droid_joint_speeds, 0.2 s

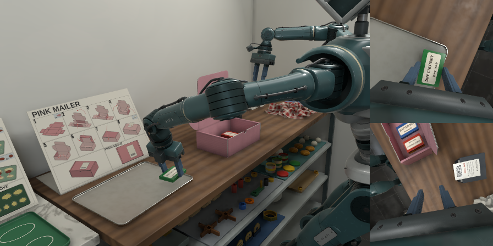R joints 112 54 -110 86 114 -80 -48, 518 -284 1020, 5 24 -97, 97 -23 0, 39. L joints 92 71 -114 83 114 -62 -78, 456 411 837, 5 -33 -94, -99 -17 0, 54. Torso joints 375. Base. Camera -241 1124 1340, 63 -71 -32, -76 -65 -4

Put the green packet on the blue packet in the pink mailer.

[0.00, 0.00, 0.00, 0.00, 0.00, 0.00, 0.00, 0.64, 0.24, 0.09, 0.06, 0.66, -0.38, 0.10, 1.26, 0.60, 0.000, 0.000, 0.000, 0.00]
